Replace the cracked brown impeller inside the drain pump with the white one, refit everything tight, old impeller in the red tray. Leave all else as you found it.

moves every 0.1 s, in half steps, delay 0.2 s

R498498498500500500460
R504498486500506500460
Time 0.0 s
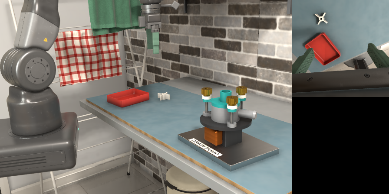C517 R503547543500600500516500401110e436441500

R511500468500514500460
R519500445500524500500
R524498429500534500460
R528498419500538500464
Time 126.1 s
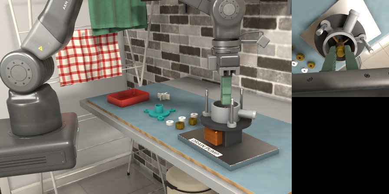C517 R547568450500600500492500400017e475455472

hold
R498486500
R498472500
R498458500
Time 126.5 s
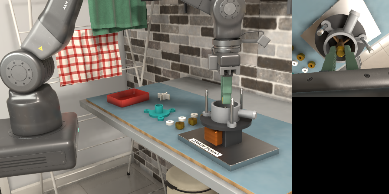C517 R547568450500600500492500400017e475455472

R494452504
R476456517
R457464535
R435482554
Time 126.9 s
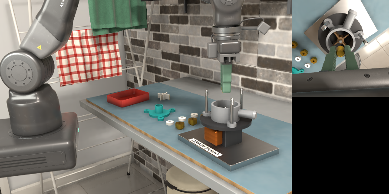C517 R546559450500600500492500400017e471453472

R420500564
R416522566
R422540562
R429558556
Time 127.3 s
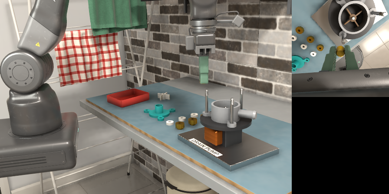C517 R532557462500600500492500400017e459446476

R435570550
R439576548
R441580548
R445584543
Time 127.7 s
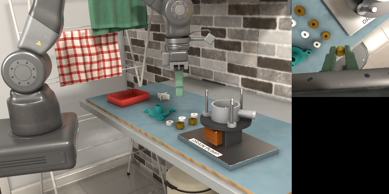C517 R518570473500600500492500400017e454444481

R453584537
R471582523
R486574508
R496554500
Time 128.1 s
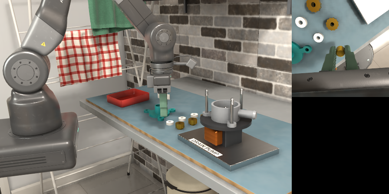C517 R507588482500600499492499400017e461448488

R500530500502500500513
R500512500
hold
hold
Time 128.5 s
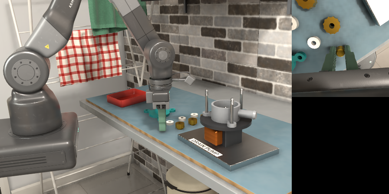C517 R506598483500600500492500400017e472454491

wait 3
R498498500
hold
hold
R498480500
R498458498500498498500
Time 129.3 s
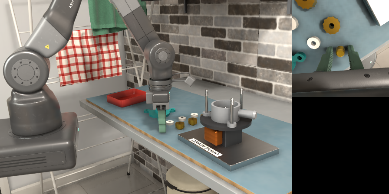C517 R506599483500600500492500400030e472454491

R502440496500488498500
R508432492500476500503
R520434483500468500500
R529438475498464500500
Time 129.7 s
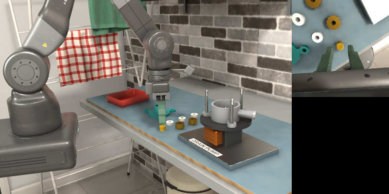C517 R507589482501600500498500400030e465450489

R537442469498464500500
R539444467500462500500
R539446467500462500500
R539444467500462500500
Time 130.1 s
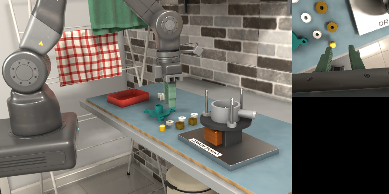C517 R514576477500600500524500403033e457445484

R539444467500464500500
R541448467500464500500
R543454465498462500500
R545462463498462500500
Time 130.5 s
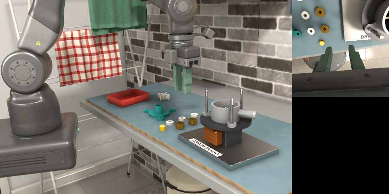C517 R522564470500600501550501413033e454444480

R549472459500462500500
R551482457500464500500
R555490455500464500500
R555498455500462500500
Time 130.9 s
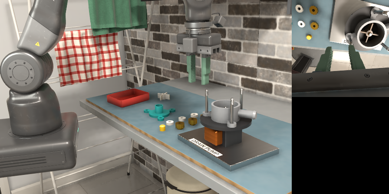C517 R533557461500600500572501431033e457445477

R551506457500462498500
R543516465500464498500
R525532477498466500500
R510546492498470500500
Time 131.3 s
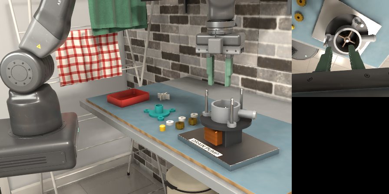C517 R544558452500600501588501453033e467450473

R500540500500480498500
R496524502
R496508500500498498500
hold
